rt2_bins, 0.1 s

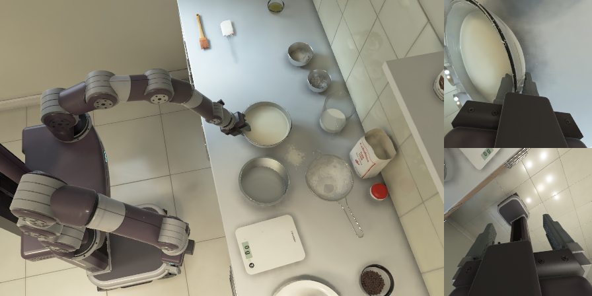R 356 -298 1261, 0 0 -100, -38 -92 0, 94. L 665 181 941, 57 -1 -82, -82 1 -57, 23. Camera 445 -510 2351, 7 41 -91, 98 -20 -1

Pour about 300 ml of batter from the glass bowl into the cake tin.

0 128 128 128 128 128 128 0 128 128 136 129 128 128 221
